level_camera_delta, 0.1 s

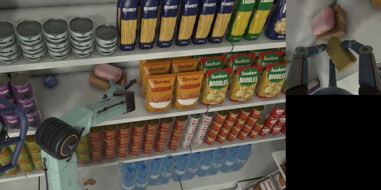R -48 1123 932, -24 65 72, 22 76 -61, 50, tips 0 -27 144, 33 15 146, -33 15 146. Camera 2234, 6 77 63, 100 -8 0

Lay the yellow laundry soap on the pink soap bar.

R493478526501472502485t500500500i487497497m513497497
